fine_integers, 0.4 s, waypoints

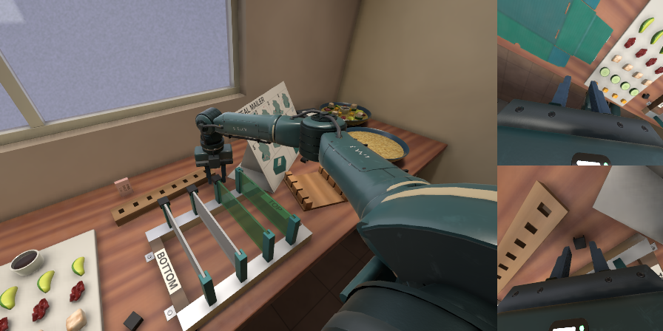R 588 -284 46, 0 0 -100, -46 -89 0, 35. L 342 417 217, 0 0 -100, 30 -95 0, 35. Base. Camera 99 -52 492, 65 -48 -59, -60 -80 0
58785,-28386,4573,30520,-7451,3,3458,34208,41743,21727,-31022,-4754,7,3458,0,0,0

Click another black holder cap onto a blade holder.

58815,-28367,1569,30497,-7558,26,3458,34190,41706,21711,-31063,-4581,-65,3458,17,14,-8
